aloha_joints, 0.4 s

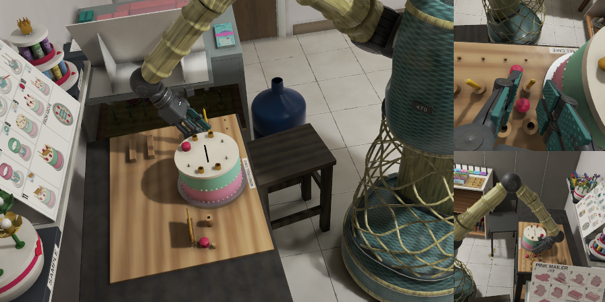R joints 137 12 -37 99 27 -77 1, 579 -517 87, -30 48 -82, 84 54 0, 34. Torso joints 521. Camera 1337 366 1104, -50 -52 -69, -64 76 -11
[2.389, 0.206, -0.652, 1.726, 0.480, -1.345, 0.023, 0.30, 0.521]

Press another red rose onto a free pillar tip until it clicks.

[2.362, 0.220, -0.651, 1.724, 0.517, -1.343, 0.047, 0.30, 0.521]
